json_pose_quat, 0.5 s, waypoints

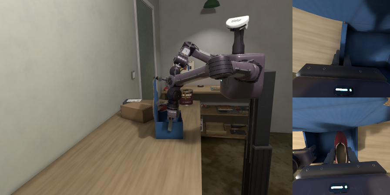R 501 52 183, 20 0 -98, -4 -100 0, 41. L 509 216 70, 15 -1 -99, -4 -100 0, 10. Base. Camera 544 1281 519, 9 -97 -23, -100 -7 -5
{"right": {"position": [0.501, 0.052, 0.183], "rotation": [0.001, 0.995, -0.018, 0.101], "gripper": 0.041}, "left": {"position": [0.509, 0.216, 0.070], "rotation": [0.001, 0.997, -0.022, 0.076], "gripper": 0.010}, "base": [0.000, 0.000, 0.000]}

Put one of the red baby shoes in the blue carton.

{"right": {"position": [0.502, 0.053, 0.184], "gripper": 0.036}, "left": {"position": [0.509, 0.217, 0.071], "rotation": [0.002, 0.997, -0.022, 0.076], "gripper": 0.034}}
